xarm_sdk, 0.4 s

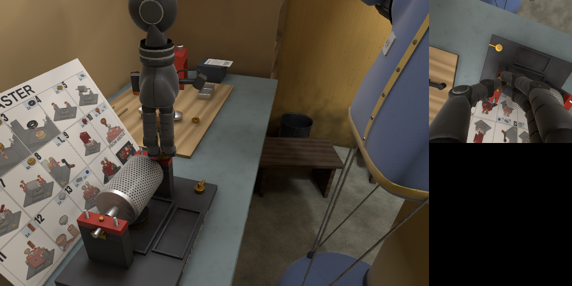R 603 185 950, 0 -1 -100, -16 99 -1, 0, tips 0 -9 174, 15 9 177, -15 13 177. Camera 420 673 1293, 13 -83 -55, -98 -18 3
arm.set_servo_cartesian([602.9, 185.3, 950.3, -179.6, -0.1, -170.7])
arm.set_gripper_position(0)
arm.move_thumb(0.0, -9.4, 173.5)
arm.move_index(15.2, 8.9, 176.7)
arm.move_middle(-15.2, 13.3, 177.3)

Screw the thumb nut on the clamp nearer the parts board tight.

arm.set_servo_cartesian([603.0, 188.4, 946.2, -179.8, 0.0, -216.5])
arm.move_thumb(0.0, 13.5, 160.3)
arm.move_index(15.2, -10.3, 166.3)
arm.move_middle(-15.2, -9.2, 166.5)
